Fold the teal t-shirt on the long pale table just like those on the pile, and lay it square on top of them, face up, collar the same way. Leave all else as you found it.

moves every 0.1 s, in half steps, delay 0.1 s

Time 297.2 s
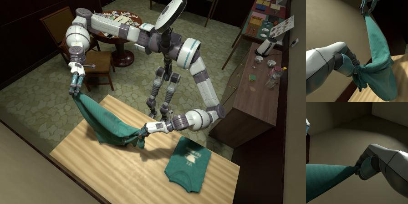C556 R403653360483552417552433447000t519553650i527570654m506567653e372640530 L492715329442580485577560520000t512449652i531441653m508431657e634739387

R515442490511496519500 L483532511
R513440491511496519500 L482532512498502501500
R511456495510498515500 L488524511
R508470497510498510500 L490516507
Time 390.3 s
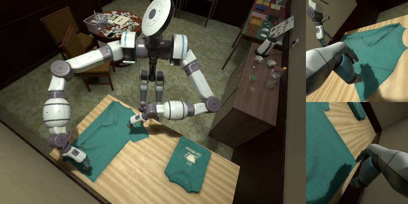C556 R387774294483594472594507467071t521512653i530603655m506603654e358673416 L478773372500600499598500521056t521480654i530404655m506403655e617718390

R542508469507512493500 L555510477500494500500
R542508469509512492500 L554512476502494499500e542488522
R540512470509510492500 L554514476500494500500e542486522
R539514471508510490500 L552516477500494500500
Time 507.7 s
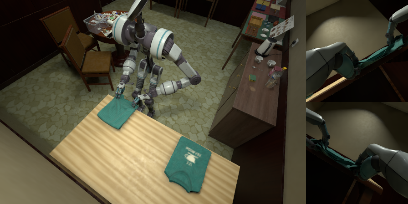C556 R423801461479554418487416448002t522549651i530572654m505572654e455765626 L465800436440551438536586536007t522453651i530426654m506426654e614758499

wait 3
Lm500508497
hold
Lt502482494
hold
hold
Li500517494
Lt502482493
L501500502i500518494m501508497
R500496500 L500496500502500499500e501500512
R499488498 L499488498m500509497
R497480495499500498500 L497478495503500501500t502481493
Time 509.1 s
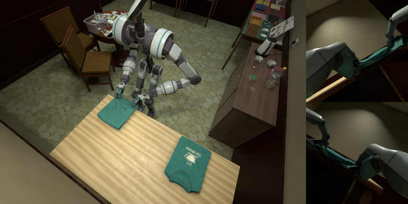C556 R423801461479554418487416448002t522549651i529572654m505572654e455765626 L465800436440551439536586536007t522453651i530426655m506426654e614758499

R494472492496502498500t502519493i500484494 L495470493504498499500
R491466487498502497500 L494466487504498499500i499518493
R489462481 L490462482504498499500m501508496
R485460474502500496500i499484494m501492497 L486460473504500499500
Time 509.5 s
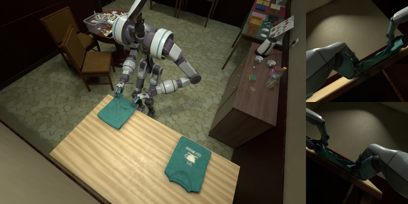C556 R422796459479553418486415449002t522549651i530571654m505572654e456765625 L464795435441553440536585539006t522453651i530427655m505427654e614758502

R481464469504500495500 L481462469506500498500
R479464466504502495500 L481466465506498498500
R480466463503502498500t502520492 L480468463504498499500
R480468463505502497500 L480468463506498501500
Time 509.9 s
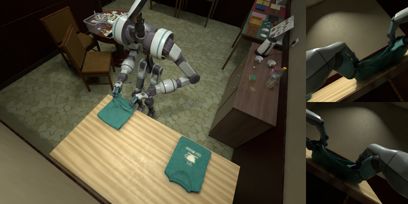C556 R418789453481555419483417447002t522549651i530571654m506571654e455769621 L461787429442556441537583542006t522453651i530427655m506428654e611761504

R478468464507502495500 L480466463507500500500
R478468464505502494500 L480466463508498497500
R480468463505500494500 L480466463509498496500
R480466463508500494500 L480468463509498496500
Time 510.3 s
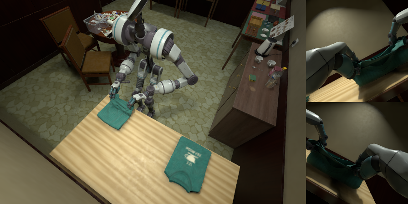C556 R414783446482559421480419444002t522549651i530571654m506571654e456774613 L457781421442559444537580546006t522453651i530427655m506428654e607765501

R478468464508502494500 L480470460509500496500
R478468464508502494500 L479470461509500496500t502480493e492498411
R480470463507502493500 L481472462509498496500e489496413
R479472466507502495500 L482472466508498497500e487496424
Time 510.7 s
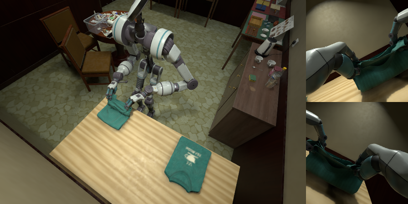C556 R410776439484564425476423440002t522549652i530571654m506571654e455779603 L453775414444564447539576552006t522453651i530427655m506428654e605765486

R481478469507502495500 L484476470506500498500m500508497
R487482477505500497500 L487482477506500498500
R490486482 L490488482
R494492492502500499500 L493492490i499518493m501509496
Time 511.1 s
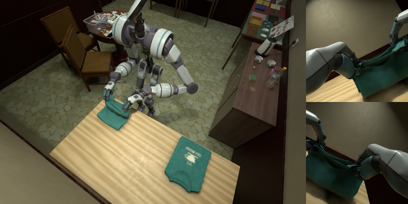C556 R407772433486568428473427437002t522549652i530571654m506571654e454784593 L449770408446568450540573556006t522454652i530427655m505428654e603765473

hold
hold
Ri499483494
R500500500
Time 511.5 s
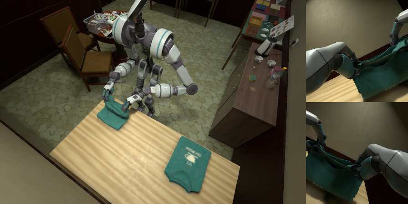C556 R406771432486568428473428436002t522549652i530571654m506571654e453785591 L448769407446568451540572556006t522454652i530427655m506428654e602765470

hold
Rm500492496
Rt503521492i500483493
R499498498 L499498498502500499500
R495494493502500499500 L497496492503500498500
R493490486505500497500e484508480 L494490487506498498500
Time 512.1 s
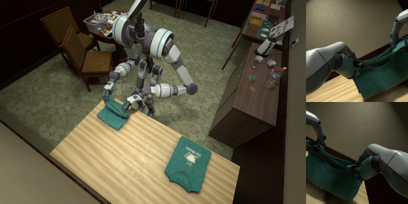C556 R406771431486568428473428437002t522549652i529570655m505571654e453785591 L448769407446568451540572557006t522454652i530427655m506428654e602765470

R489486481505500494500e466512472 L489486481508498497500
R485480474508502494500e449516464 L485480474509498496500
R481476472510502493500e439520452 L483476468511500495500
R478466464512502492500e427520439 L481466462512500497500t502479492
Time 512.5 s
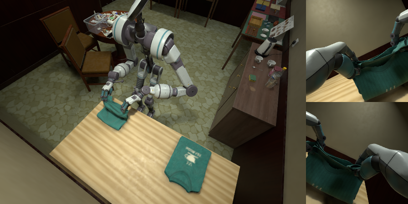C556 R404769428488571431470431434002t522549652i529570654m505571654e448787585 L447767403448572454541568561006t522454652i530427655m506428654e599764463

R476466461512502489500e417518428 L479464459515498494500
R475458456514502488500e406512419 L477458455517498493500
R474458458517502489500e401506415 L475458456517498493500
R474454458515502490500m501492497e394498412 L477454455517498493500
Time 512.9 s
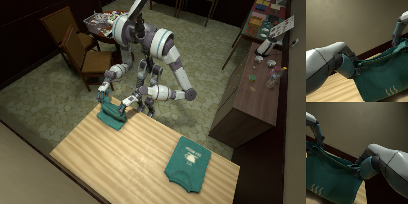C556 R400762421492577437465439429002t522548652i529570654m505571654e432791572 L442761396451578461543560567006t522454652i530427655m506428654e593761448

R476456461515502490500e400494411 L479456459517498493500
R476454461515502487500e413490404 L479454459517498493500i499518493
R476450461515500487500e409480402 L479452459519498492500
R477450460518500488500e407472399 L479450459520498491500
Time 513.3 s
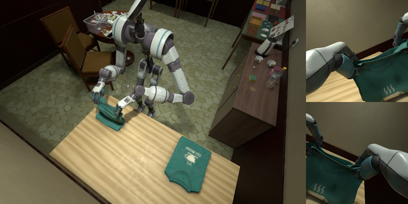C556 R396754413497584446460449424001t522548652i529570654m506570654e413790554 L438752388455584470544550574006t522454652i530428654m506428654e584757433

R476452461521502488500e421468392 L476450458522498490500
R475448459521502488500t503522491 L476448458522498490500
R476446461520502486500 L476446458521500488500
R479446461520500486500e451454388 L480446460521498488500
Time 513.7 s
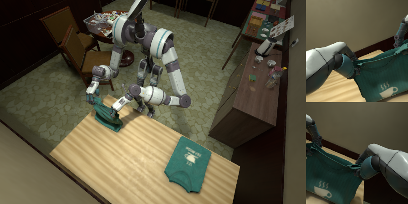C556 R391744405505590457455463418001t522548652i529570654m506570654e398784532 L433743380461590482546536581006t522455652i530428654m506429654e573752419

R481446465521500485500e432442401 L481446465522498490500
R483444471523502487500e425432411 L484444470522498490500
R484440480523502487500e442434411 L487440477524500489500
R487440485524502486500 L492438484524500486500
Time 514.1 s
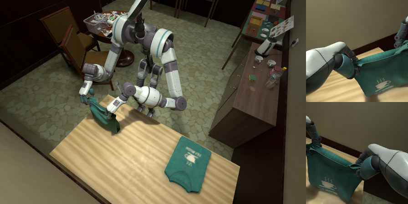C556 R388734398513595470452480414001t522548652i529570654m506570654e386773512 L430733373468595496548520586006t521455652i530428654m506429654e560745408

R494438487526500485500e456428411 L494438487526500485500
R495434489529500485500e435412423 L495436486528498484500
R492436491529500485500e421400440 L495436489530498484500i499517494e443434452
R492442496528500484500e408392461 L497440495529500485500e459424450
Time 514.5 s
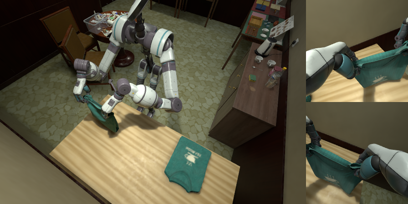C556 R387722396523597487451500413001t521548652i529570654m506570654e376759495 L429720371477597513549500587006t521455652i530429654m506429654e547736398

R498446501526500485500e394386487 L501444502526502485500e477418455
R501456509523500487500e399392504 L506456508523500487500t503476491m500508497e490424463
R505464514518500488500e419408512 L508462512519500489500i499517493e501430470
R507474517515500490500e440432512 L509472513516500492500e509442477
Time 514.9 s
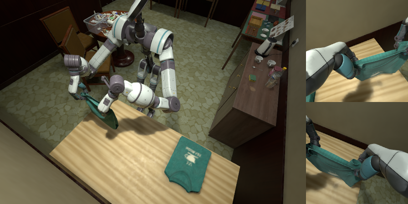C556 R387711397532595505452520415001t521548652i529570654m506570654e357737491 L429710372487594530548479585006t521456653i530430654m506430654e542721389

R507480514512500492500e460448508 L509480513512500492500e510454483
R506488508508502494500e474466508 L507488510508500494500e508470490
R502494503
R501500502501500497500 L502498499t504475491
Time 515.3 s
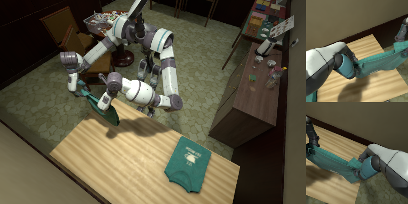C556 R388707400536592513453530417001t521548652i529570654m506570654e348726492 L431705375492592538546469583006t520456653i529430654m505430654e543711386

hold
R500500500
hold
hold
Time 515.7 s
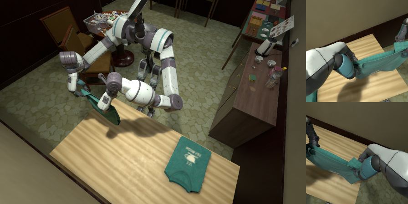C556 R389706400537592513453531417001t521548652i529570654m506570654e348726493 L431705375493592539546469583006t520457653i529430654m505430654e543711386

hold
hold
hold
hold
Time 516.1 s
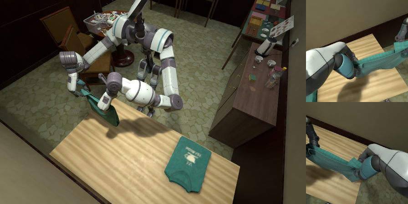C556 R389706400537592513453531417001t521548652i529570654m506570654e348726493 L431705375492592539546469583006t520457653i529430654m505430654e543711386

hold
hold
hold
hold
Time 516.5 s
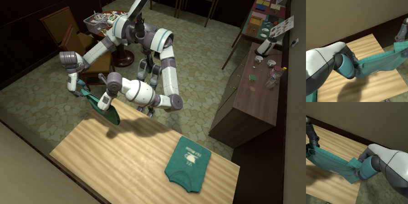C556 R389706400537592513453531417001t521548652i529570654m506570654e348726493 L431705375492592539546469583006t520457653i529430654m505430654e543711386

hold
hold
hold
hold
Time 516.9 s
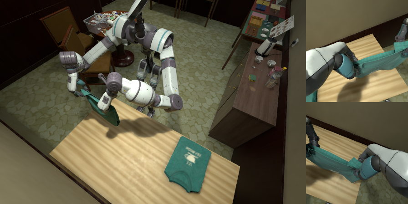C556 R389706400537592513453531417001t521548652i529570654m506570654e348726493 L431705375492592539546469583006t520457653i529430654m505430654e543711386

hold
hold
B500502500
B500505500
